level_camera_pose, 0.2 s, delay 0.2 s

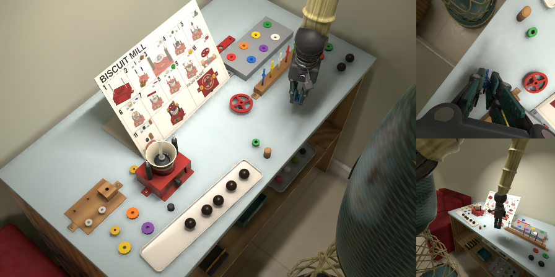R 273 1150 948, 0 100 1, -96 0 27, 13. Base. Camera 2062, 0 83 56, 100 0 0
R568788487500600501404500527013 B500500500

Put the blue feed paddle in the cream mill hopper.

R557784481500600500400500496000
